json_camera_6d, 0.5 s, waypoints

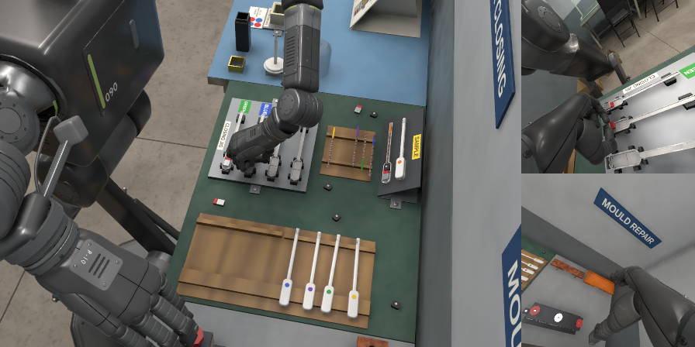R -131 149 650, 0 60 80, 93 28 -21, 96, tips 15 -12 123, 21 106 124, 4 106 125, -13 107 122, -28 104 102. L -26 -22 1361, 1 60 80, 100 0 -1, 3, tips 17 -33 107, 18 -58 108, 7 -44 67, -10 -41 60, -21 -40 54. Base. Camera 1102, 0 -60 -80
{"right": {"position": [-0.131, 0.149, 0.650], "rotation": [0.355, -0.749, 0.559, 0.935, 0.283, -0.215], "gripper": 0.096, "thumb": [0.015, -0.012, 0.123], "index": [0.021, 0.106, 0.124], "middle": [0.004, 0.106, 0.125], "ring": [-0.013, 0.107, 0.122], "little": [-0.028, 0.104, 0.102]}, "left": {"position": [-0.026, -0.022, 1.361], "rotation": [0.000, -0.797, 0.604, 1.000, -0.004, -0.005], "gripper": 0.003, "thumb": [0.017, -0.033, 0.107], "index": [0.018, -0.058, 0.108], "middle": [0.007, -0.044, 0.067], "ring": [-0.010, -0.041, 0.060], "little": [-0.021, -0.040, 0.054]}, "base": [0.000, 0.000, 0.000]}

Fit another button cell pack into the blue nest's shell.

{"right": {"position": [-0.131, 0.149, 0.650], "rotation": [0.355, -0.749, 0.560, 0.935, 0.283, -0.214], "gripper": 0.096, "thumb": [0.015, -0.012, 0.123], "index": [0.021, 0.106, 0.124], "middle": [0.004, 0.106, 0.125], "ring": [-0.013, 0.107, 0.122], "little": [-0.028, 0.104, 0.102]}, "left": {"position": [-0.026, -0.021, 1.364], "rotation": [0.094, -0.830, 0.550, 0.995, 0.073, -0.061], "gripper": 0.001, "thumb": [0.017, -0.034, 0.106], "index": [0.019, -0.053, 0.106], "middle": [0.007, -0.044, 0.067], "ring": [-0.010, -0.041, 0.060], "little": [-0.021, -0.040, 0.054]}, "base": [0.000, -0.001, -0.001]}
